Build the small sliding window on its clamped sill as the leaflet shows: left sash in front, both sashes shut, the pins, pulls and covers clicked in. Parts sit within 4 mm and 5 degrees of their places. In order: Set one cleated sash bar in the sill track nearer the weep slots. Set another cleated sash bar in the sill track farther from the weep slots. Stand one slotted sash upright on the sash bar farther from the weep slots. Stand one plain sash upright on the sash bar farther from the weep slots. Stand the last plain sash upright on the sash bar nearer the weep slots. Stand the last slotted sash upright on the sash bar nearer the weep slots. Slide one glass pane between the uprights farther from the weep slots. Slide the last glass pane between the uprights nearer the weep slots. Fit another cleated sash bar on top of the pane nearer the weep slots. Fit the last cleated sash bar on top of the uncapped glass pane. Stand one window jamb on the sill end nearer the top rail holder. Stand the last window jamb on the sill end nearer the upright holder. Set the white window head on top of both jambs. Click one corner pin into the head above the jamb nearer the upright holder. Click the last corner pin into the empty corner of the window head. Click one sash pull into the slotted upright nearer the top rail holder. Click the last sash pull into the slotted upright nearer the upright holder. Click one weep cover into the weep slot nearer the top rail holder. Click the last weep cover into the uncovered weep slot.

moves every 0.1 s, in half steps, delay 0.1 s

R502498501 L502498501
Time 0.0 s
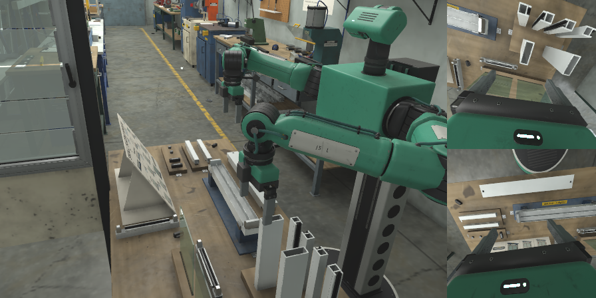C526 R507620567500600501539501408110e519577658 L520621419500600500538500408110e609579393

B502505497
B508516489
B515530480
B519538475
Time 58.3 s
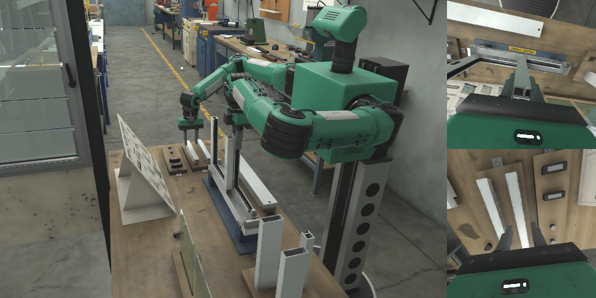C526 R463675620500600501405500469039e520595688 L512629520499600500531500405030e537576430

L502500499
hold
hold
L502502499500500500514
hold
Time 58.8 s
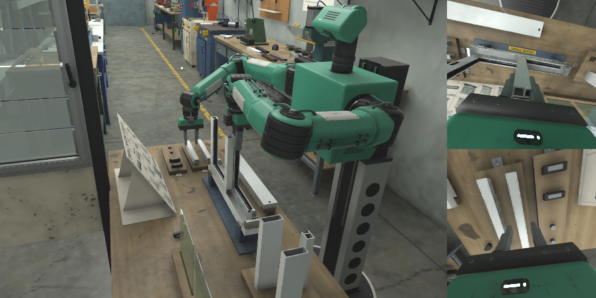C526 R463675620500600501405500469039e520595688 L512629520499600500531500405034e537577430

hold
hold
hold
hold
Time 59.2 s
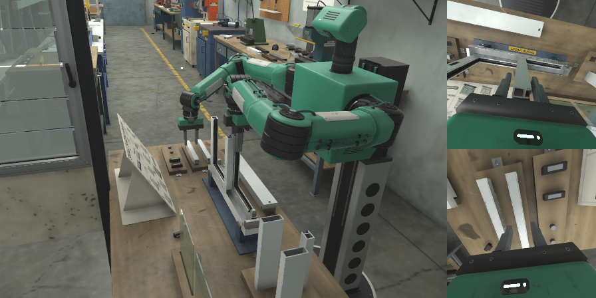C526 R463675620500600501405500469039e520595688 L512629520499600500531500405044e537577430

hold
hold
hold
hold
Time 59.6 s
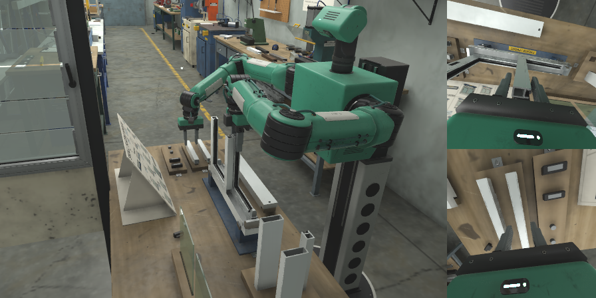C526 R463675620500600501405500469039e520595688 L512629520499600500531500405044e537577430

hold
hold
hold
hold
L506496500
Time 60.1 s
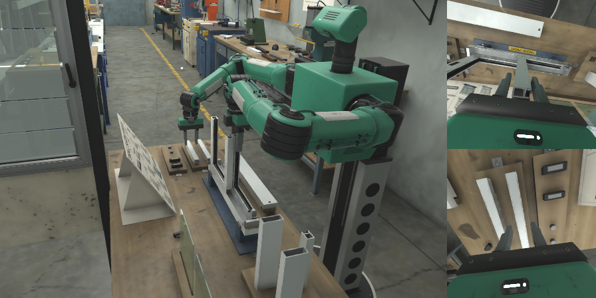C526 R463675620500600501405500469039e520595688 L512629520499600500531500405044e537577430

L519484505
L533472509
L541468511
L540472504
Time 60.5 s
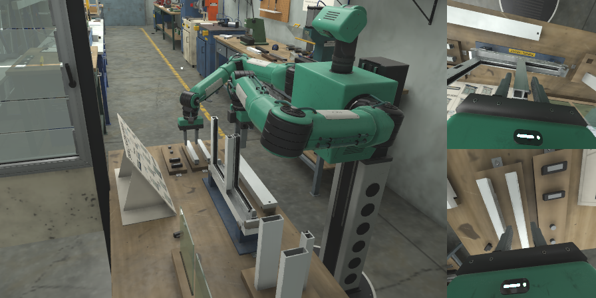C526 R463675620500600501405500469039e520595688 L516626521499600500531500405044e537575430

L541482478
L538494448e540498450
L542504418e562506427
L547508401
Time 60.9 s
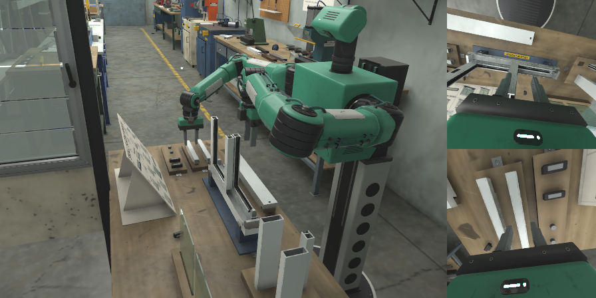C526 R463675620500600501405500469039e520595688 L524623515499600500531500405044e542573425

L548512395
L546514394
L544516396
L544520396
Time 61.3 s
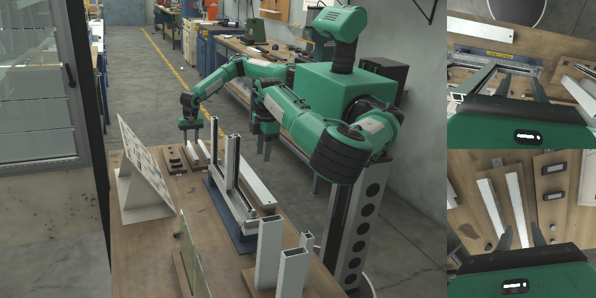C526 R463675620500600501405500469039e520595688 L533626493499600500531501405044e561577407

L544522396
L542522393e634526446
L538520392
L536518394
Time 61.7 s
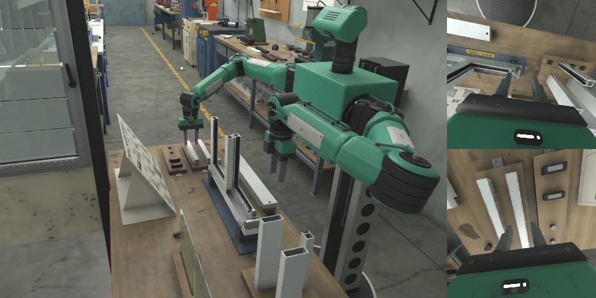C526 R463675620500600501405500469039e520595688 L541631470499600501531501405044e588584393

L534518393
L533516391
L533514391
L534516393
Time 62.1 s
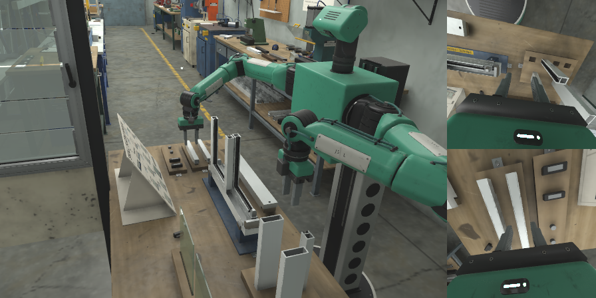C526 R463675620500600501405500469039e520595688 L548635447499600501531501405044e617589388

L531518398
L528520408
L520522433
L513528458
